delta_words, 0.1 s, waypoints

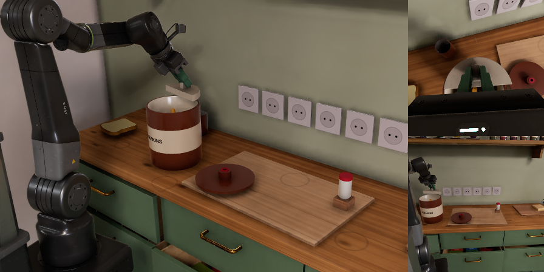R -76 465 1500, 45 83 34, 61 0 -80, 15. Camera 718, -2 40 92, 100 4 0

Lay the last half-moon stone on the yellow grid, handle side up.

R left 8 down 6 away 3 tipaway 0 close 15
